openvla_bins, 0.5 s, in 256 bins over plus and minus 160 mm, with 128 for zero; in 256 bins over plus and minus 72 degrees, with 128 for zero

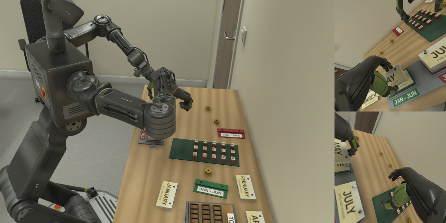R 47 -3 1345, -4 83 56, 81 -30 50, 72, tips 15 3 125, 24 90 126, 7 90 125, -10 40 66, -21 39 59. L -43 -69 1532, -2 83 56, -100 -5 4, 51, tips 15 -13 124, 24 -79 125, 7 -80 125, -10 -42 56, -22 -42 51. Base. Camera 880, 3 -83 -55

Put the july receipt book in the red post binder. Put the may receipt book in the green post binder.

128 128 128 128 128 128 193 128 128 128 128 128 128 128 128 128 128 128 128 128 128 128 128 135 132 128 128 128 97 128 128 128 128 128 128 128 128 128 128 128 128 128 128 128 128 128 128
